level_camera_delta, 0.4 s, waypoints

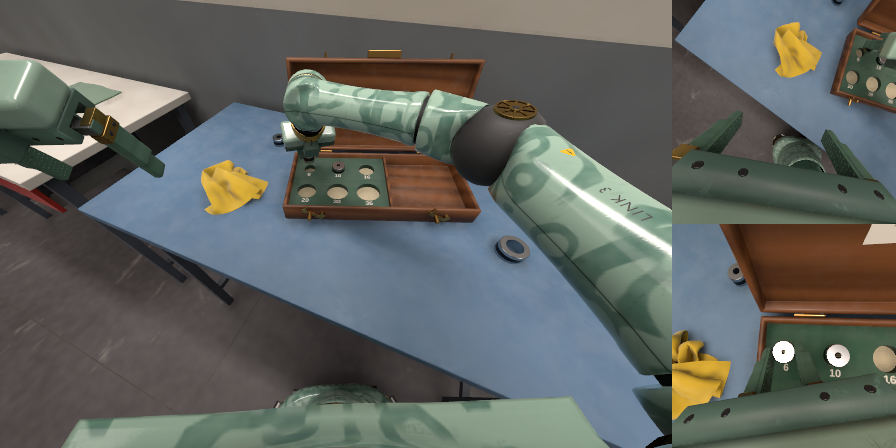R -72 356 505, -12 85 51, 97 0 23, 29. L -291 182 228, -1 94 34, 100 0 4, 110. Base. Camera 444, 0 80 60, 100 0 0

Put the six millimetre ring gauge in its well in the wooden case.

R500517499500500500490 L500500499500500500500 B500500500
